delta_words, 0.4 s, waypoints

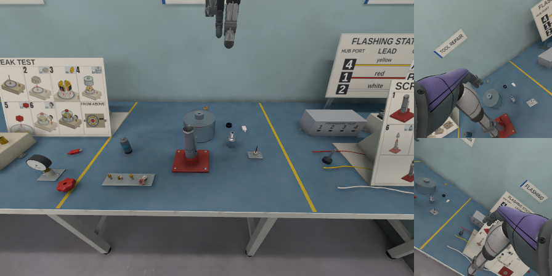R 442 62 209, 0 100 0, 0 0 100, 96, tips 15 -12 123, 24 105 124, 6 106 125, -10 40 66. L 35 42 348, 0 100 0, 0 0 -100, 96, tips 15 12 123, 23 -106 124, 6 -106 125, -10 -40 67. Base. Head 0 40. Camera 418, 0 64 77, 100 0 0

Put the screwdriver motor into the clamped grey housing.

R left 1 down 3 away 7 tipaway 5 cw 3 tipleft 5 close 8t500508501i500488501m500491500r500500500 L left 11 down 8 away 3 close 7t500492501i500511501m500509500r500500500 E500500
